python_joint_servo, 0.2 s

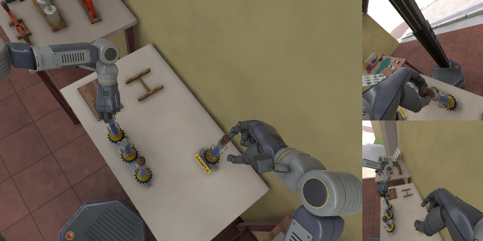R joints 58 79 -50 91 100 -91 12, 476 -211 1391, -21 37 -90, 87 49 0, 24, tips 15 20 124, 15 74 125, 7 43 74, -10 40 66, -22 39 60. L joints 38 72 -103 60 113 -90 -124, 444 204 1057, 0 0 -100, 81 59 0, 21, tips 17 -29 124, 24 -65 125, 6 -65 125, -10 -42 56, -22 -42 51. Torso joints 828. Base. Camera 232 -172 1946, 37 15 -92, 59 -80 10
right.servo_j([1.018, 1.383, -0.876, 1.586, 1.749, -1.585, 0.205])
right.gripper.move(0.024)
right.move_thumb(0.015, 0.020, 0.124)
right.move_index(0.015, 0.074, 0.125)
right.move_middle(0.007, 0.043, 0.074)
right.move_ring(-0.010, 0.040, 0.066)
right.move_little(-0.022, 0.039, 0.060)
left.servo_j([0.659, 1.265, -1.794, 1.052, 1.965, -1.569, -2.160])
left.gripper.move(0.021)
left.move_thumb(0.017, -0.029, 0.124)
left.move_index(0.024, -0.065, 0.125)
left.move_middle(0.006, -0.065, 0.125)
left.move_ring(-0.010, -0.042, 0.056)
left.move_little(-0.022, -0.042, 0.051)
torso.move(0.828)
base.move(0.000, 0.000, 0.000)

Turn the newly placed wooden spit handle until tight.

right.servo_j([1.018, 1.384, -0.875, 1.588, 1.749, -1.585, 0.207])
right.move_index(0.015, 0.073, 0.125)
right.move_middle(0.006, 0.044, 0.073)
right.move_little(-0.021, 0.039, 0.059)
left.servo_j([0.596, 1.277, -1.807, 1.020, 1.934, -1.639, -2.298])
left.gripper.move(0.006)
left.move_thumb(0.018, -0.058, 0.113)
left.move_index(0.021, -0.050, 0.120)
left.move_middle(0.005, -0.052, 0.119)
left.move_ring(-0.011, -0.043, 0.056)
